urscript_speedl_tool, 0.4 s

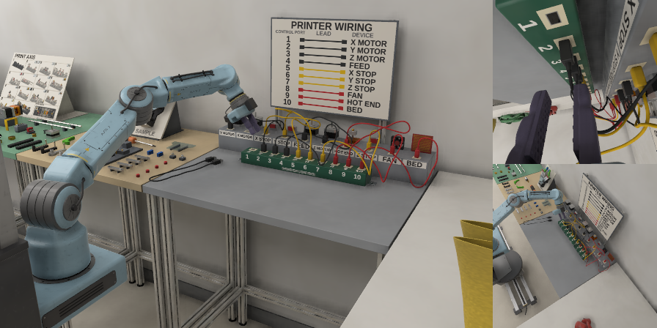R 29 455 1585, 53 80 -29, 51 -3 86, 23. Base. Camera 1419, 0 34 94, 100 1 0

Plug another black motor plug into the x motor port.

speedl(in_tool([0.016, -0.098, -0.044, -0.48, 0.78, 0.52]), a=5)
rq_move(132)
set_base([0.000, 0.000, 0.000])
